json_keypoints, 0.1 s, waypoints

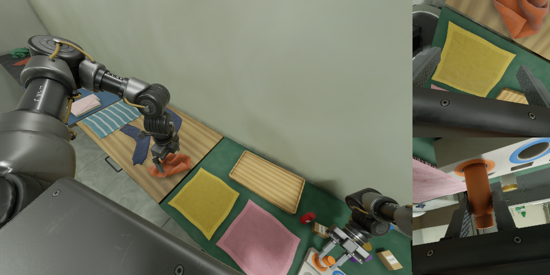R 350 -351 85, -72 38 -57, -47 -88 0, 30. L 400 329 260, 0 0 -100, 100 0 0, 110. Base. Head 25 48. Camera 121 32 816, 61 28 -75, 42 -91 0
{"right": {"points": [436.7, -397.0, 154.2, 361.6, -328.6, 85.5, 338.1, -373.2, 85.3]}, "left": {"points": [399.7, 328.7, 380.1, 464.8, 329.1, 260.2, 334.8, 329.1, 260.1]}, "base": [0.0, 0.0, 0.000], "head": [0.429, 0.841]}

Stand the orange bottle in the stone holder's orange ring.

{"right": {"points": [436.9, -395.4, 137.5, 360.5, -329.0, 68.7, 338.6, -371.8, 68.6]}, "left": {"points": [400.5, 329.4, 379.6, 465.5, 330.6, 259.6, 335.5, 328.8, 259.6]}}
